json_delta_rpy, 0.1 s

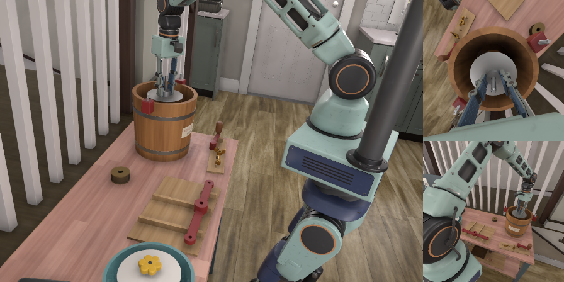R 612 -16 236, 0 0 -100, 22 97 0, 35. Base. Camera -119 916 685, 43 -77 -47, -84 -54 11

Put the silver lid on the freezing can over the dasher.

{"arm": {"grip": 0.38}}
